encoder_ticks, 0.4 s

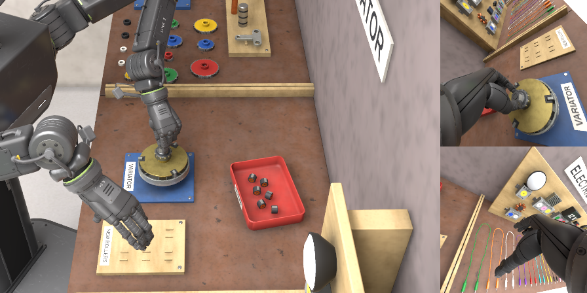R joints 141 54 -120 90 99 -71 32, 561 -306 342, 0 0 -100, 100 0 0, 81, tips 13 -10 103, 18 89 104, 3 90 105, -11 90 102, -24 88 86. L joints 123 49 -127 135 65 -44 59, 421 105 112, -2 2 -100, -80 60 3, 6, tips 12 -27 104, 14 -53 106, 5 -37 53, -9 -35 48, -18 -33 44. Torso joints 633. Base. Camera 980 -905 1235, -27 66 -70, 92 39 1
3652,2662,681,3071,3170,1235,2416,81,13,-10,103,18,89,104,3,90,105,-11,90,102,-24,88,86,3449,2607,604,3581,2791,1542,2720,6,12,-27,104,14,-53,106,5,-37,53,-9,-35,48,-18,-33,44,633,0,0,2048

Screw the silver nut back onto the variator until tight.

3652,2661,680,3069,3170,1235,2416,81,13,-10,103,18,89,104,3,90,105,-11,90,102,-24,88,86,3264,2653,786,3383,3380,1508,1626,0,14,-41,100,16,-37,100,5,-38,53,-9,-35,48,-18,-33,44,633,0,0,2048
